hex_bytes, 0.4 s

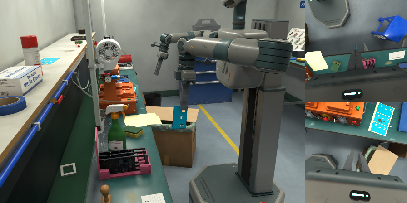R 13 478 1987, -30 95 -5, -14 0 99, 20. L 116 411 1089, -7 100 2, 14 3 -99, 0. Base. Camera 632, -1 33 94, 100 3 0

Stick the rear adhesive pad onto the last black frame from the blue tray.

7FF806804800800800D7D8017F77FD7F9800800FFF93721F807
